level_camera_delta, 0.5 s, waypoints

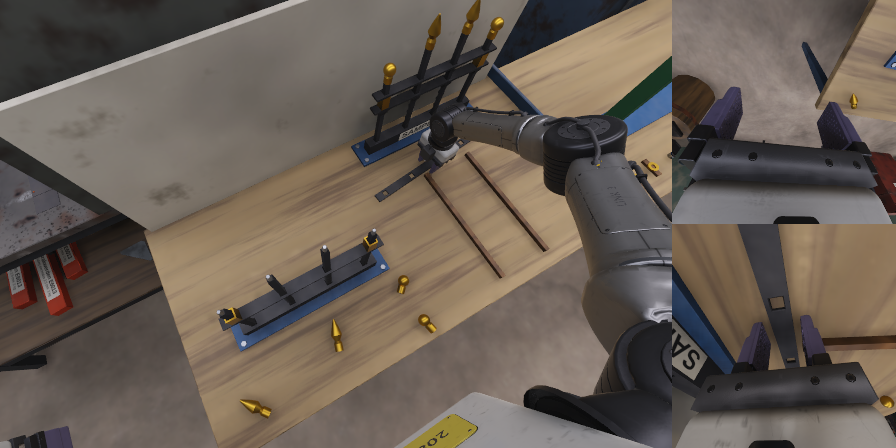R 278 795 511, 0 100 0, 59 0 -81, 40. L -471 578 -162, 0 100 0, 87 0 50, 94. Base. Head -30 69. Camera 816, 0 93 37, 100 0 0

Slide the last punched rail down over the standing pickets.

R490508511500500500500 L500500500
